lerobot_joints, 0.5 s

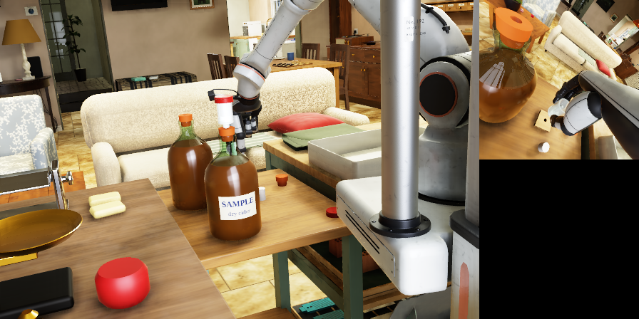R joints -27 42 86 -41 21 44, 736 323 136, 0 1 -100, 99 16 1, 28, tips 21 43 176, 33 92 178, 8 93 177, -14 60 79, -31 60 72. Torso joints 560. Base. Camera -729 451 531, 96 -9 -27, -11 -99 -8
{"j1.pos": -27.0, "j2.pos": 42.5, "j3.pos": 86.4, "j4.pos": -40.7, "j5.pos": 20.9, "j6.pos": 43.6, "grip.pos": 21, "thumb_x.pos": 20.9, "thumb_y.pos": 42.8, "thumb_z.pos": 175.7, "index_x.pos": 33.4, "index_y.pos": 91.8, "index_z.pos": 177.6, "middle_x.pos": 8.3, "middle_y.pos": 92.6, "middle_z.pos": 177.3, "ring_x.pos": -14.2, "ring_y.pos": 60.3, "ring_z.pos": 79.4, "little_x.pos": -31.4, "little_y.pos": 59.6, "little_z.pos": 72.3, "t1.pos": 560.2, "forward.pos": 0.0, "left.pos": 0.0, "turn_left.pos": 0.0}

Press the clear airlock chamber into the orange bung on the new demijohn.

{"j1.pos": -30.7, "j2.pos": 35.2, "j3.pos": 80.2, "j4.pos": -29.2, "j5.pos": 34.7, "j6.pos": 23.0, "grip.pos": 10, "thumb_x.pos": 23.8, "thumb_y.pos": 67.2, "thumb_z.pos": 168.4, "index_x.pos": 31.6, "index_y.pos": 78.9, "index_z.pos": 174.1, "middle_x.pos": 7.9, "middle_y.pos": 80.6, "middle_z.pos": 173.1, "ring_x.pos": -14.6, "ring_y.pos": 60.0, "ring_z.pos": 79.4, "little_x.pos": -30.8, "little_y.pos": 59.6, "little_z.pos": 72.4, "t1.pos": 560.2, "forward.pos": 0.1, "left.pos": 0.1, "turn_left.pos": 0.0}
